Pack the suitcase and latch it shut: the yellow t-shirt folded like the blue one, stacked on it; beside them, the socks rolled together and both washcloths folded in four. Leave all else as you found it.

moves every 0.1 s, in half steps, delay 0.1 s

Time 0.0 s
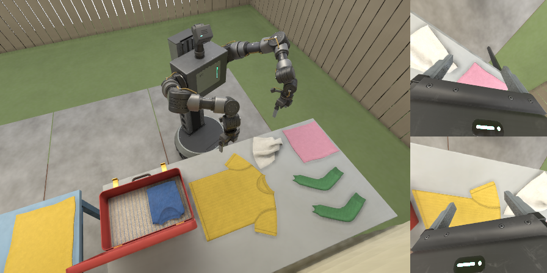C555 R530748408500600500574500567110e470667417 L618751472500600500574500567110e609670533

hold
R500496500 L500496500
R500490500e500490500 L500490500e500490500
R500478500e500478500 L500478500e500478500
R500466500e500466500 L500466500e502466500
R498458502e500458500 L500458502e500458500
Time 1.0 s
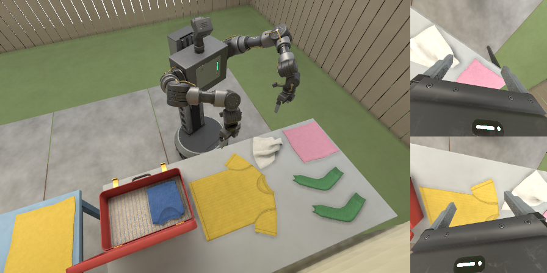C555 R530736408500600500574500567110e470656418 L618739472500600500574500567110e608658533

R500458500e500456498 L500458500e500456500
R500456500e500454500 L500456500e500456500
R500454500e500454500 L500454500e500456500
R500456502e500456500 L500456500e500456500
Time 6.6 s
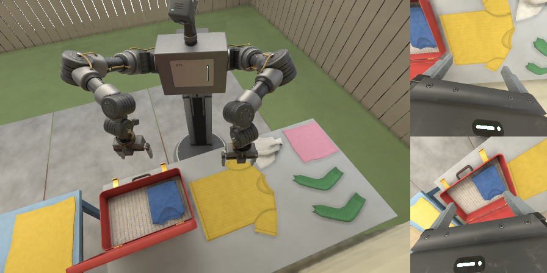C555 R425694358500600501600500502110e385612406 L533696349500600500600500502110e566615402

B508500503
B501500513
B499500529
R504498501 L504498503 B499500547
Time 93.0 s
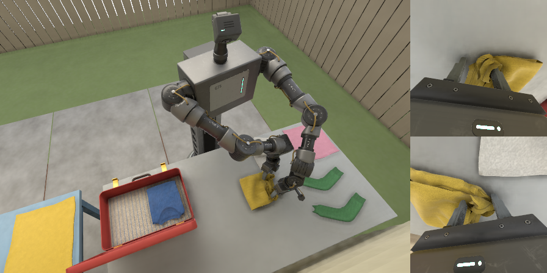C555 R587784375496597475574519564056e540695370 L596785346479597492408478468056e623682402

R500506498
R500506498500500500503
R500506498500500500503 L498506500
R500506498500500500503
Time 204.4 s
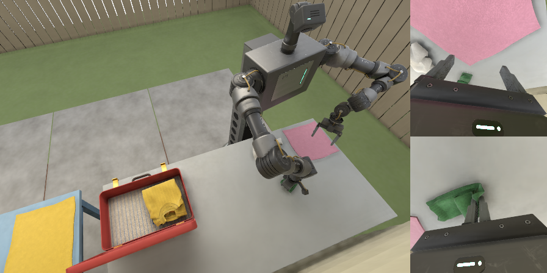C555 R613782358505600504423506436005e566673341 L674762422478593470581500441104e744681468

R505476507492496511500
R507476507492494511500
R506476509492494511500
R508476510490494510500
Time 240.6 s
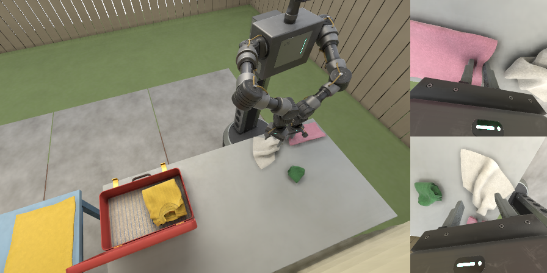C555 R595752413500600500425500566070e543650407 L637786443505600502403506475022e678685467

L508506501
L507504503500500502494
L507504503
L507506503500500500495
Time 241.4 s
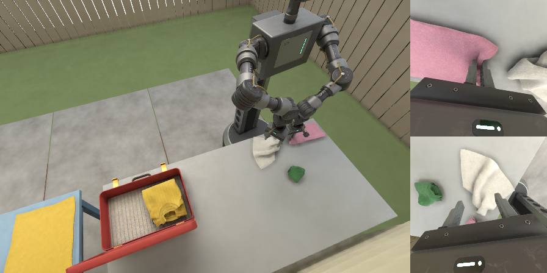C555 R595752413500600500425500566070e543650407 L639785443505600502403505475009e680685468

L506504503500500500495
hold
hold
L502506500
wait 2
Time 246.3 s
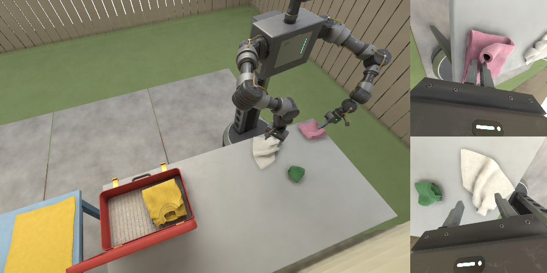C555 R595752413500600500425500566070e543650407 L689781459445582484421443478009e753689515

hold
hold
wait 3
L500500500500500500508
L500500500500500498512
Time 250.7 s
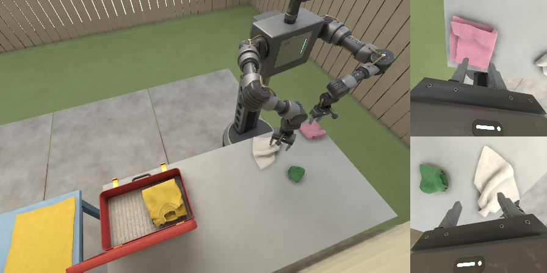C555 R605753404499600500407499538085e554651405 L671763456500600500404500470045e721667477

R534506470500464500504 L476512489500496500500
R534506472500464500500 L476512489
R532506471500464500500 L479514490500498500500
R531504473500462500500 L483514493500498500500
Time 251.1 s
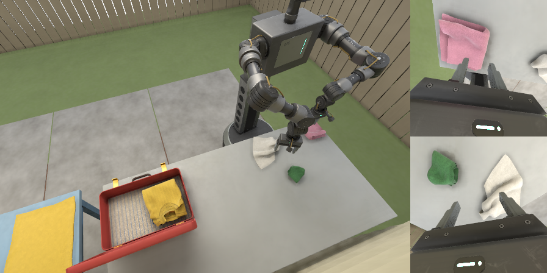C555 R612754398500600500401500512089e562651405 L666766454500600500405500469045e716670474

R531506473500464500505 L485512493
R529506475498464500500e536498503 L485510493500500498500
R529506477498464500500e538496505 L485510495
R529506477498464500500e532504504 L485510495500500498500
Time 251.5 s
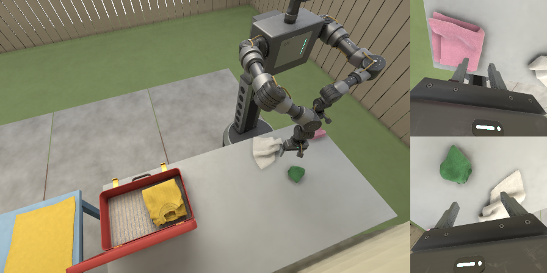C555 R618755393499600500401499486094e570651406 L663768452500600501405501468045e712672473

R529508477500464500505e524518500 L487510495500500498500
R529508477500462500500 L487508493501500496500
R527510477500464500500 L489510496
R526512478500464500500e528516503 L491512496
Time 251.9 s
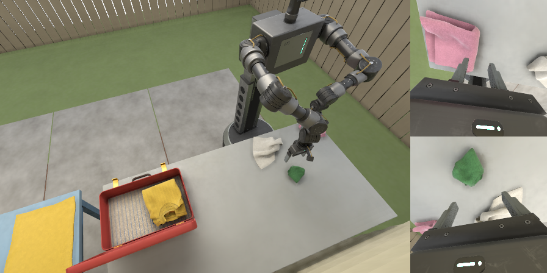C555 R623757388500600500408499461099e576654407 L660770451502600501405503468045e707673471

R526510478500464500505e526520503 L493514497500500498500
R526512478500462500500e530518504 L494516497
R524512478498464500500e529518506 L496518497500500498500
R522516480498466500500 L500522498500500498500
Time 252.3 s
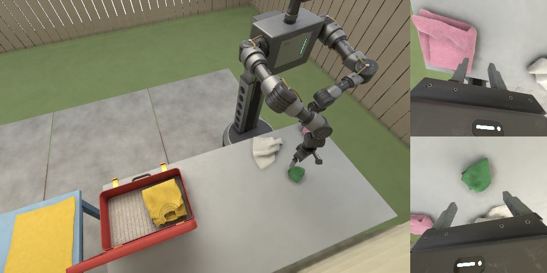C555 R628759384500600500419500442104e581657408 L659773451503600501405504468045e705675471

R520516481500472500500 L500524500500500498500
R515514485500478500500e524522504 L502522498
R512512490500484500500e513524505 L502520500
L502512500
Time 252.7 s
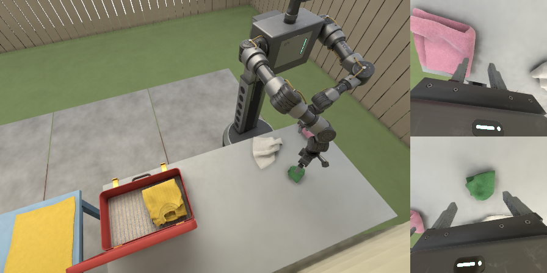C555 R632762380500600500434500425104e587662409 L659778450505600502405505468045e703679471

hold
R500498500
hold
hold
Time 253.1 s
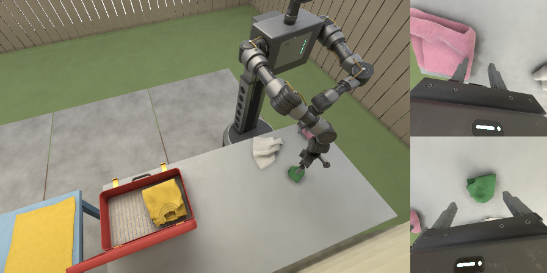C555 R633763380500600500435500424104e587663409 L659779450505600502405505468045e704679471

hold
L502502500
L504502501
L506504501
L508506501
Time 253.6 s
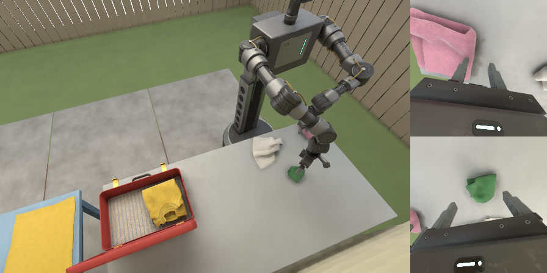C555 R633763380500600500435500424104e587663409 L659779450504600502405505468045e704680471

L509506504
L509506504
L509506504
L509508504
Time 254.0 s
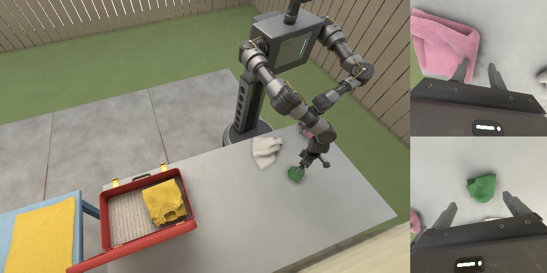C555 R633763380500600500435500424104e587663409 L661781451504600502405505468045e706681472

L511506504
L511506504
L512506502
L509506504
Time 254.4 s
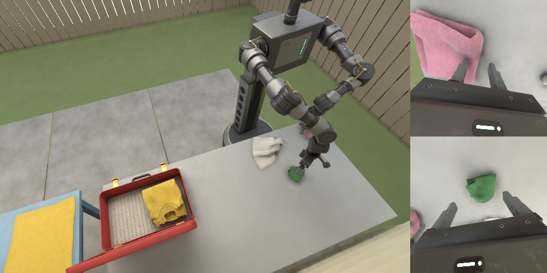C555 R633763380500600500435500424104e587663409 L664782452505600502405505468045e707681472

hold
L504502503
hold
hold
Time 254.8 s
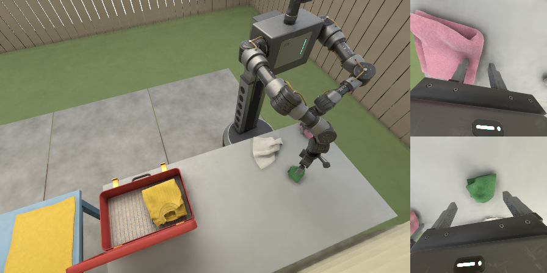C555 R633763380500600500435500424104e587663409 L665783452505600502405505468045e708682473

hold
L500502500
L500504500500498498500
L500506500
L500506502
hold
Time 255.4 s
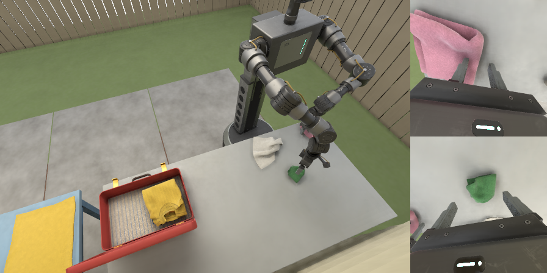C555 R633763380500600500435500424104e587663409 L665783452505600502406506467045e707682473

hold
L500502500
L500504500
hold
hold
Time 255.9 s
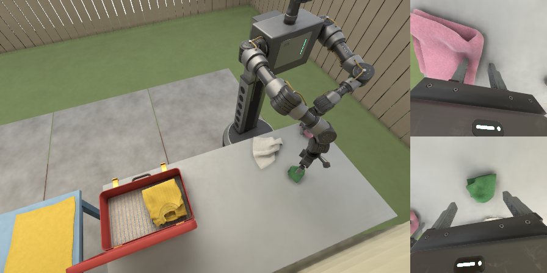C555 R633763380500600500435500424104e587663409 L665784452506600502406506467045e707683473

L500504500
hold
L502504500500500500496
L504502501
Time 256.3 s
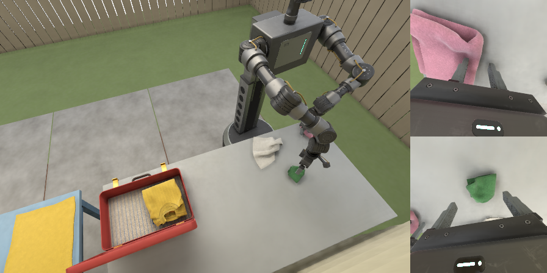C555 R633763380500600500435500424104e587663409 L665784452506600502406506467045e707683473

L506504503500500502491
hold
R500500500 L504504503500500502495
L506502501500500500500
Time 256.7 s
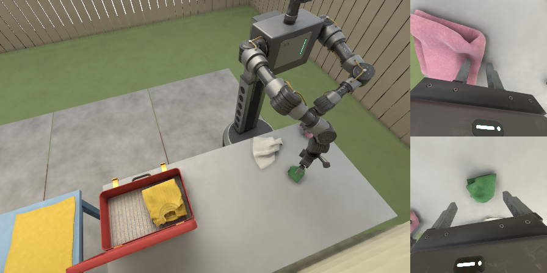C555 R633763380500600500435500424104e587663409 L665784452505600502406506467030e708683473

L506504501500500500495
L508504501
L506504503500500500495
L507504503
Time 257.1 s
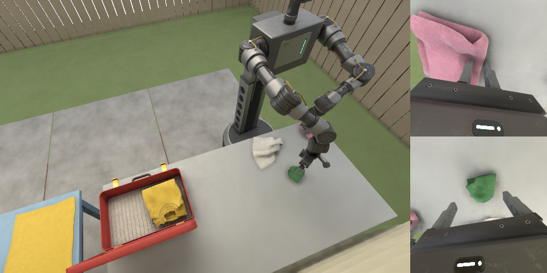C555 R633763380500600500435500424104e587663409 L666784453506600502406506467021e709683473

L506504501500500502495
L506504501
L506504501500500500494
L507504503
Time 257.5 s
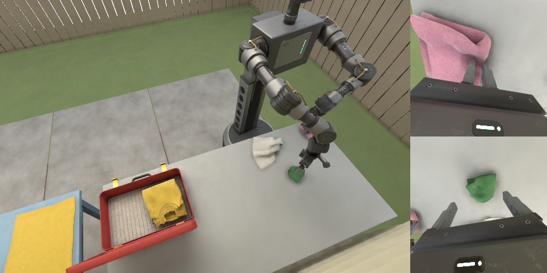C555 R633763380500600500435500424104e587663409 L667784453505600502406506467011e710682474

L507506503500500500496
L507504503
L507504503
L507506503
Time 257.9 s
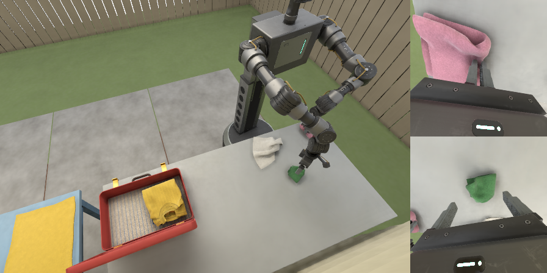C555 R633763380500600500435500424104e587663409 L668784453505600502406505467007e711682474

L508506501
hold
L504504501
hold
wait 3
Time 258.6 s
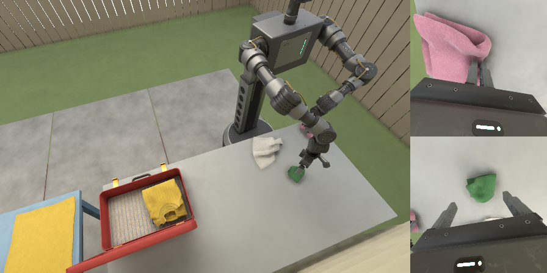C555 R633763380500600500435500424104e587663409 L668784453505600502406505467007e711682474

hold
R500502498500500500503 L504500503
R501506496 L506492503
R499510494 L508482501
R500512492500500500505 L506472501
R498514491 L506462501
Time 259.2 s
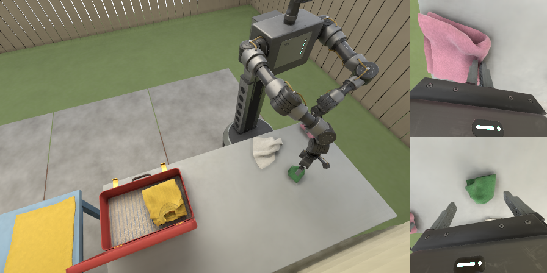C555 R633764379500600500435500424107e588664410 L669782454505600502406506467006e712681474

R498518491 L506458503500500500495
R499520494 L507456503
R501522496 L508456501500502502500
R500524498500498500500 L508454501
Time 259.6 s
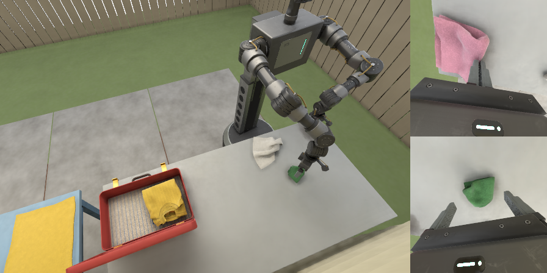C555 R632767377500600500435500424109e589667410 L670774454505600502406505467003e715675475

R498524498 L508456501499500504500
R498526500e501530504 L508456501499500504500
R498526500 L508456500499500504500
R500528500 L506456499499500504500
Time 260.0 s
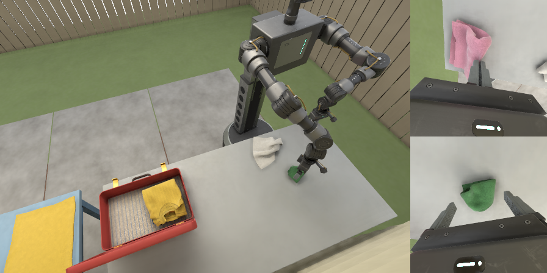C555 R632772377500600500436500423109e591671411 L672765454503600501405503468003e719669476

R502524500 L504456499499500504500e515462507
R502522500e505510507 L503456496e507452503
R500522502e503518505 L501454496500500502500e498442498
R498522500 L499456494e500448502
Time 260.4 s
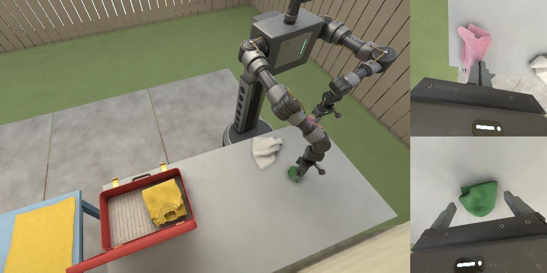C555 R632778377500600500436500423109e592677412 L673755454501600500405501468003e722658477

R498518500 L500454492
R500520500 L500458492
R502518500 L500456490
R500516500 L498460489
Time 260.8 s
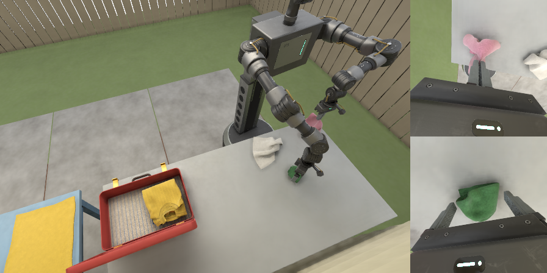C555 R632782377500600500436500423109e593680413 L673746452500600500405500468003e722651478

R500512500 L498464489
R498508500 L496474491e492476499
R500506502 L497482493e490476498
L498490498e492484499
